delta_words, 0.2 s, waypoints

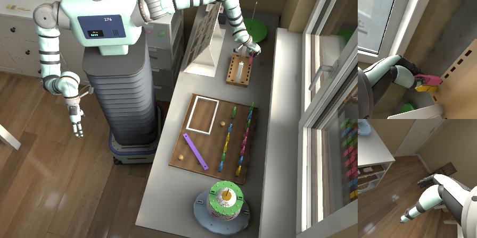R -453 1111 652, 0 100 0, 3 0 -100, 81, tips 13 -10 103, 18 89 104, 3 90 105. L 388 1281 1205, 7 97 24, -97 0 26, 3, tips 13 -31 104, 19 -46 106, 3 -47 106. Base. Camera 1405, -2 85 52, 100 3 0

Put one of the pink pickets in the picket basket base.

R right 0t500500500 L left 1 down 5 away 2 tipaway 0 close 3t502489496i499508497m500503499 B500500500
